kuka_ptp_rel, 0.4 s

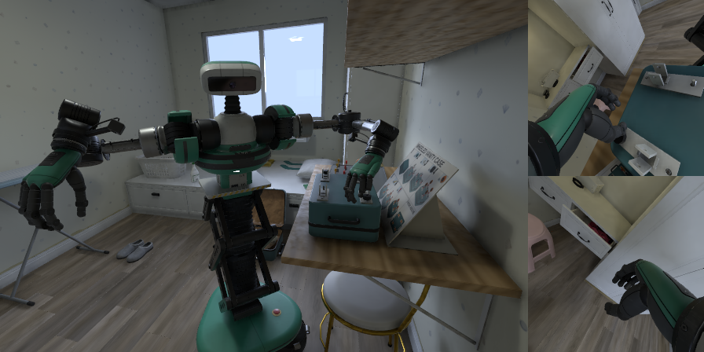R joints 132 98 -105 115 -114 87 -131, 422 -490 1116, 1 1 -100, 82 -57 0, 42, tips 15 18 125, 21 75 125, 4 76 125, -12 76 122, -28 78 109. L joints 98 75 -91 104 120 -67 -54, 451 257 1019, 1 0 -100, -22 97 0, 35, tips 18 -26 123, 24 -75 125, 7 -75 126, -10 -40 66, -22 -40 59. Torso joints 281. Base. Camera 1014 -315 1336, -87 39 -30, 42 91 -4

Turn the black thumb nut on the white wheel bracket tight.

R: PTP_REL {A1 -0.07, A2 -0.20, A3 -0.10, A4 -0.21, A5 0.01, A6 -0.12, A7 0.03}
R: GRIP(42.1)
L: PTP_REL {A1 -0.70, A2 -1.70, A3 0.59, A4 -4.93, A5 0.98, A6 -1.96, A7 -2.80}
L: GRIP(46.1)
L: SET_thumb({thumb_x -1.7, thumb_y 5.6, thumb_z 0.1})
